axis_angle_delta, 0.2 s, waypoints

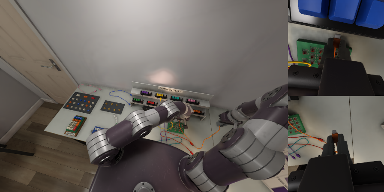R 378 -417 230, 7 1 -100, 0 -100 -1, 11. L 441 -201 43, 13 -2 -99, 1 -100 2, 13. Base. Camera 14 13 905, 57 13 -81, 22 -97 0

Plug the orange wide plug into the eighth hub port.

right position: 0.0 0.0 0.0; gripper: 0.0
left position: 0.3 -0.2 0.0; gripper: 0.0
base: 0.0 0.0 0.0
